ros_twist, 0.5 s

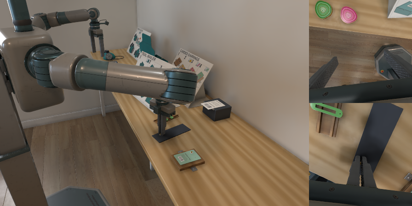R 500 -304 19, -1 0 -100, 12 -99 0, 5. L 539 459 255, 0 0 -100, 0 -100 0, 128. Base. Camera -85 -1013 665, 54 70 -46, 79 -61 0

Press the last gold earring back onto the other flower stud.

right_twist: {linear: {x: 0.001, y: 0.001, z: 0.058}, angular: {x: 0.00, y: -0.02, z: 0.00}}
right_gripper: {position: 0.000}
left_twist: {linear: {x: 0.000, y: 0.000, z: 0.000}, angular: {x: 0.00, y: 0.00, z: 0.00}}
left_gripper: {position: 0.128}
cmd_vel: {linear: {x: 0.000, y: 0.000}, angular: {z: 0.000}}
